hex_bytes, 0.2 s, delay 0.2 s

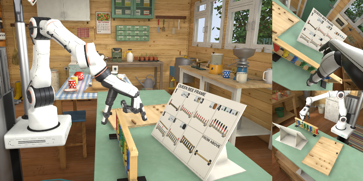R -43 317 848, 2 100 0, 98 -2 21, 100, tips 21 -16 175, 22 148 176, 9 62 105, -14 57 93, -30 55 85. Base. Camera 486, 0 23 97, 100 -1 0

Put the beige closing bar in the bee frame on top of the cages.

88F8138068027DC7E34D67FE82880E7FD78A816800800800800800800800800800800800800
